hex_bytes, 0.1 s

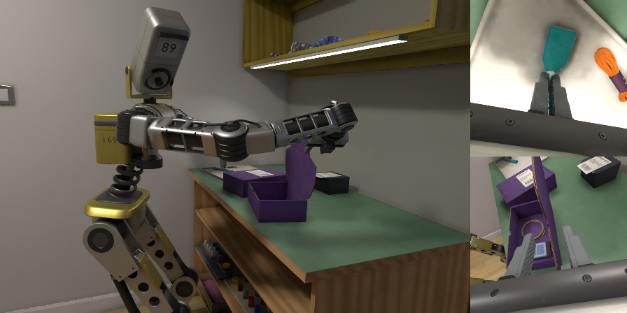R 254 150 1026, -10 53 84, 99 2 11, 40. L -57 381 1789, 0 100 0, 60 0 80, 4. Base. Camera 400, 0 17 99, 100 -2 0

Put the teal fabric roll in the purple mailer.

800800800800800800A3180080075A800800800F76800800800
